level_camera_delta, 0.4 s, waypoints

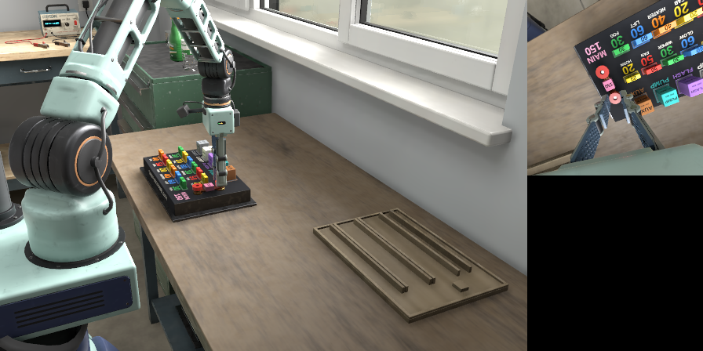R -108 561 1239, 0 100 0, -26 1 96, 24. Base. Camera 645, 0 41 91, 100 0 0

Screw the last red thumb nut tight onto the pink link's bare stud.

R500500500500501500513 B500500500
